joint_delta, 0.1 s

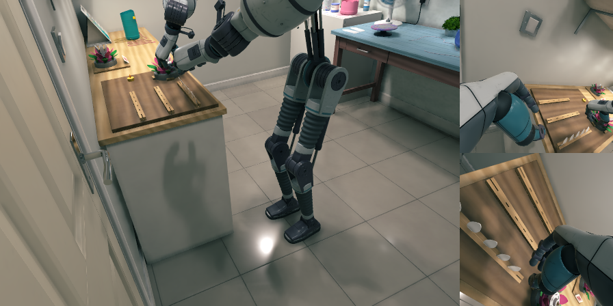R joints 73 63 -86 129 44 -101 53, 463 -334 956, -37 -52 -77, 91 -5 -41, 16, tips 21 40 153, 34 76 155, 9 76 154. L joints 127 62 -147 126 14 1 140, 512 112 1080, -25 -79 -57, -97 20 14, 16, tips 22 -32 153, 23 -83 155, 9 -55 92. Torso joints 555. Base. Camera 791 1078 1398, -31 -77 -56, -91 41 -7

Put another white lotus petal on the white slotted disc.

R475490473475460541507501t500500500m500500500 L504501498502500500500501t500500500i500500501m500500500 T499 B500500500
